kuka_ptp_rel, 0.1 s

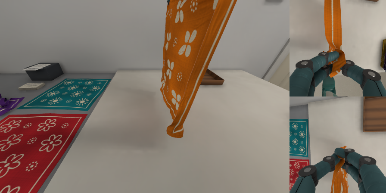R joints 105 47 -65 79 -88 87 -34, 578 -74 1110, 25 17 -95, 3 -98 -17, 0, tips 0 -3 146, 12 2 146, -12 4 148. L joints 135 39 -89 114 -73 65 12, 343 -77 1097, 25 -17 -95, -2 -98 17, 0, tips 0 4 143, 12 -5 145, -12 -4 145. Torso joints 473. Base. Head 0 34. Camera 196 0 1043, 83 0 -56, 0 -100 0

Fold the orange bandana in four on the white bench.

R: PTP_REL {A1 -0.14, A2 -0.19, A3 -0.09, A4 0.06, A5 -0.16, A6 -0.20, A7 0.18}
L: PTP_REL {A1 -0.19, A2 0.17, A3 -0.17, A4 0.35, A5 -0.31, A6 -0.19, A7 0.14}
